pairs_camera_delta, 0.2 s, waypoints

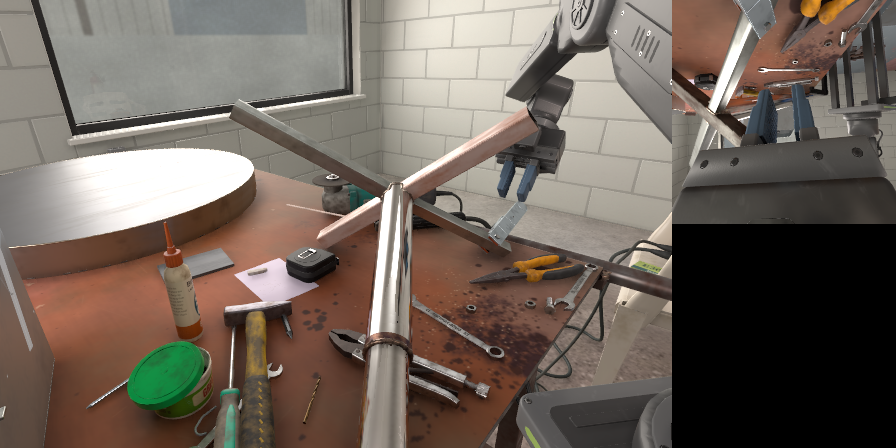R 293 -57 650, -40 91 -11, 79 28 -55, 20. Camera 1133, -4 -92 -40

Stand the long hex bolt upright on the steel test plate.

position x=+22 y=+43 z=-21 rotation rx=-4.8 ry=-0.1 rz=+3.1
